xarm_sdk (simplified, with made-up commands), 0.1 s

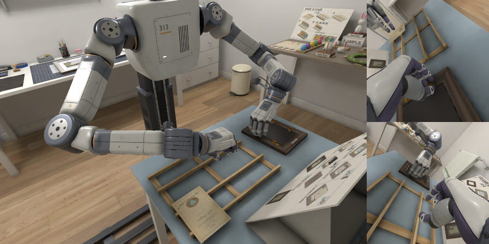R 476 -80 108, 1 38 -92, 3 92 38, 18, tips 15 23 124, 15 70 125, 7 43 74, -10 40 66, -21 39 60. L 415 175 30, 0 0 -100, -5 100 0, 6, tips 15 -36 124, 21 -58 125, 3 -55 126, -12 -56 122, -28 -56 110. Base. Camera 813 -448 571, -69 45 -57, 59 80 -7
right.set_servo_cartesian([476.1, -80.4, 108.5, 157.4, -0.1, 178.2])
right.set_gripper_position(163)
right.move_thumb(15.1, 23.1, 124.0)
right.move_index(15.0, 70.1, 125.2)
right.move_middle(6.7, 43.0, 74.3)
right.move_ring(-9.7, 40.4, 65.9)
right.move_little(-21.1, 38.8, 59.8)
left.set_servo_cartesian([415.4, 174.6, 30.1, -179.9, -0.1, -177.4])
left.set_gripper_position(50)
left.move_thumb(15.2, -35.8, 124.2)
left.move_index(21.3, -57.8, 125.2)
left.move_middle(3.5, -55.0, 125.6)
left.move_ring(-12.5, -56.1, 121.6)
left.move_little(-27.9, -56.4, 109.6)
base.move(0.0, 0.0, 0.0)

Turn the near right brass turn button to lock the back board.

right.set_servo_cartesian([476.1, -80.3, 108.5, 157.4, 0.0, 178.2])
right.move_thumb(15.2, 23.3, 124.0)
right.move_index(15.4, 70.5, 125.1)
right.move_middle(6.7, 43.1, 74.5)
right.move_ring(-9.8, 40.5, 65.7)
right.move_little(-20.8, 38.7, 59.8)
left.set_servo_cartesian([415.4, 174.6, 26.1, -180.0, -0.1, -177.4])
left.set_gripper_position(0)
left.move_thumb(15.2, -39.8, 124.2)
left.move_index(21.3, -53.8, 125.2)
left.move_middle(4.5, -54.0, 124.6)
left.move_ring(-12.5, -51.1, 121.6)
left.move_little(-27.9, -53.2, 109.5)
base.move(0.0, 0.1, 0.0)
